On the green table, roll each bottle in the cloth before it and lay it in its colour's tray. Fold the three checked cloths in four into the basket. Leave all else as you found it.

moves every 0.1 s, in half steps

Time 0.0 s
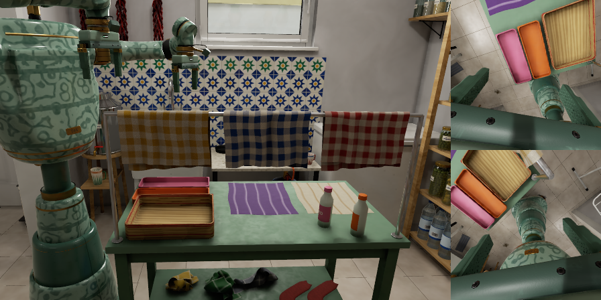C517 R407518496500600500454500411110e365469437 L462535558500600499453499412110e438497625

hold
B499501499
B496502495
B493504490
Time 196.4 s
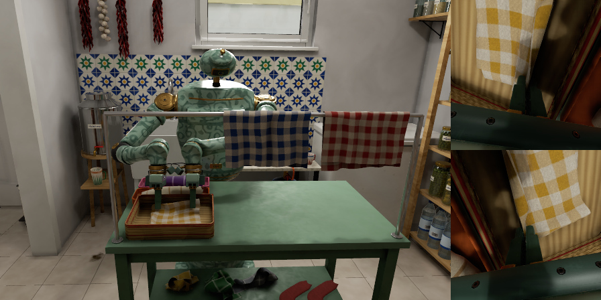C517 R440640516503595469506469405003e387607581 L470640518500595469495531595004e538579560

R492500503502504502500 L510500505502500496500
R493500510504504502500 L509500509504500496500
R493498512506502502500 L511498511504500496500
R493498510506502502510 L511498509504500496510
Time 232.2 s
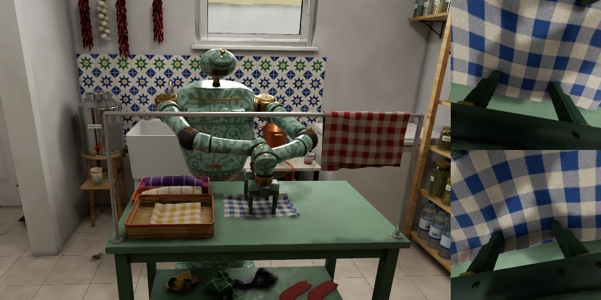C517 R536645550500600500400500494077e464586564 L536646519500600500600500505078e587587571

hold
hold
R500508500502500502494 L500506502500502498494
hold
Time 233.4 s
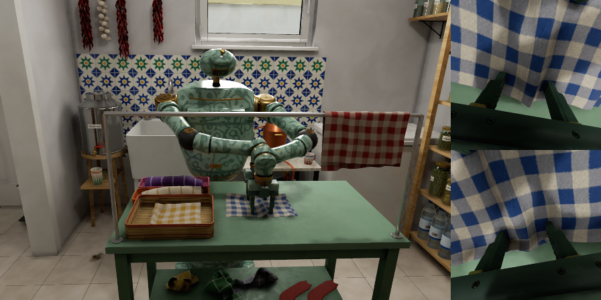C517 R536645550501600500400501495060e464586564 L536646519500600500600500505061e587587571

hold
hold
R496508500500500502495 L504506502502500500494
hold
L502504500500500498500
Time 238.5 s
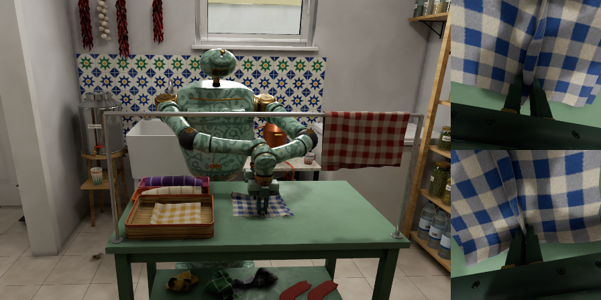C517 R536645551500600500400500495003e464586564 L536646519500600499600500505013e587587571

R498502500 L500502500
R498500500500500500500 L502500502502500500494
L500498502502500500494
R498496500 L500496500500500500494
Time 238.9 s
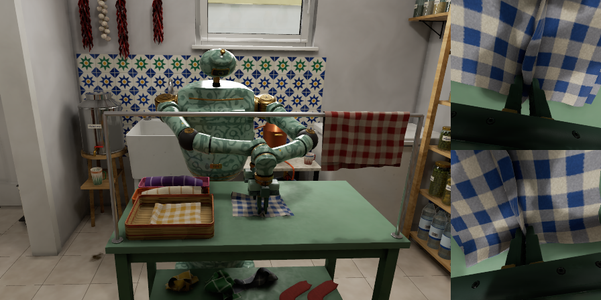C517 R536645550500600500400500495003e464586564 L536646519500600500600500505012e588587571

L500494500
hold
R500498502
hold
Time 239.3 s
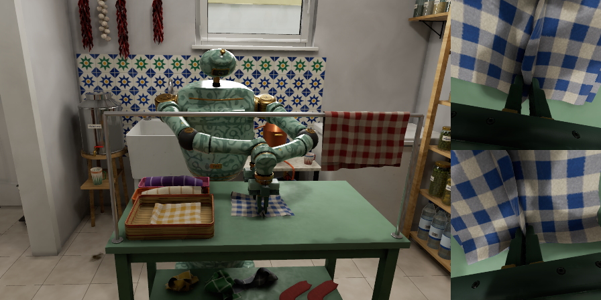C517 R535645550500600500400500495003e464585564 L537645519500600500600500505011e588586571

hold
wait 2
R500494500500500500504 L500492502500500500504
R500486500 L500486502
R500480502 L500480500500500500504
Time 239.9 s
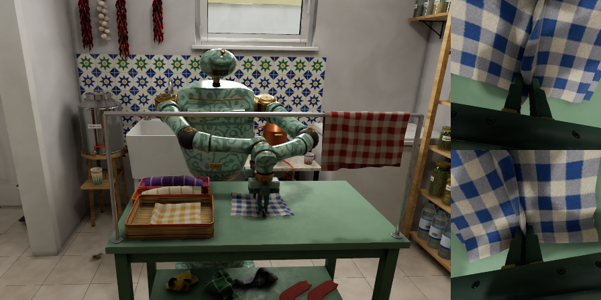C517 R536643550500600500400500495003e464585563 L537643519500600500600500505013e588586571

R500478502 L498476500
R500478500 L498474500
R500478500 L500478502
R500480502 L500480502
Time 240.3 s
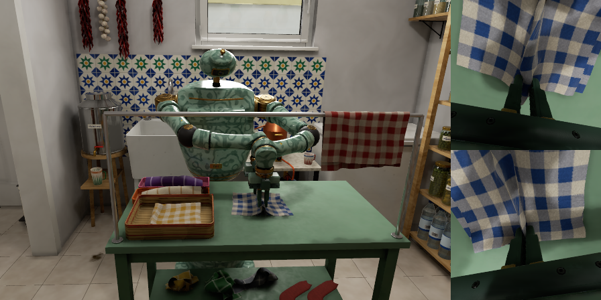C517 R536638550500600500400500495003e464582562 L537638519500600500600500505013e589583570

R500486502 L500484500
R500492500
hold
hold
hold
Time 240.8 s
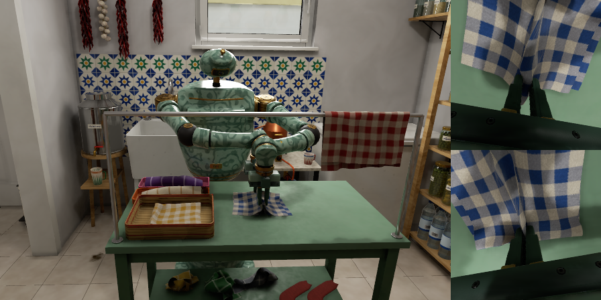C517 R536637550500600500400500495003e464581562 L537637519500600500600500505013e589582570

L500500502500500500510
L500504502500500500527
L500506500
L500508500
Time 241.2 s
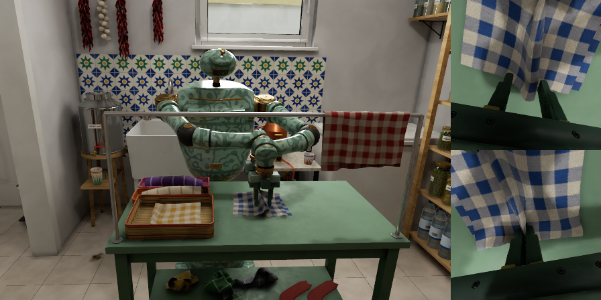C517 R536637550500600500400500495003e464581562 L537638519500600500600500505040e589582570

L500510502
L500512504
L500514504
L500514504
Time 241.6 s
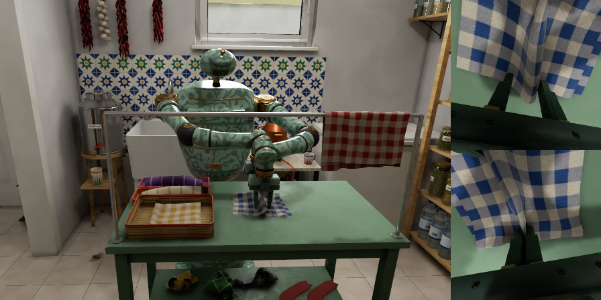C517 R536637550500600500400500495003e464581562 L537641520500600500600500505040e589584571

L500514504
L500510502
L500504502
L500500502
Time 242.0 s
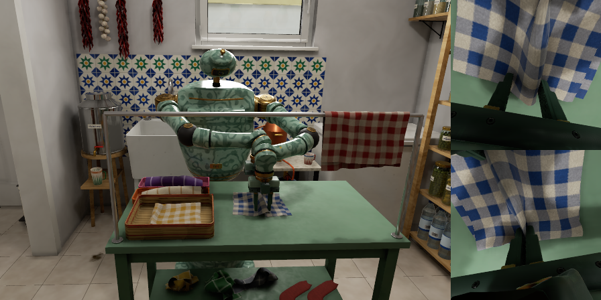C517 R536637550500600500400500495003e464581562 L537643520500600500600500505040e588585571

hold
hold
L500496500500500500495
L500494500
L500492500500500500495
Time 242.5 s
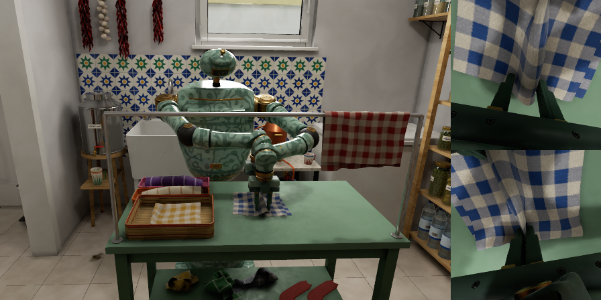C517 R536637550500600500400500495003e464581562 L537642520500600500600500505035e589585571

L500492502
L500494502500500500495
L500494502
L500492500500500500494
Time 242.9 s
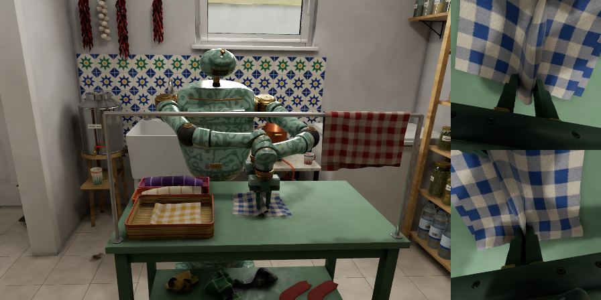C517 R536637550500600500400500495003e464581562 L537641520500600500600500505025e589584571

hold
R500500502 L498502502
R500502502 L498508502
R500504502 L500512502
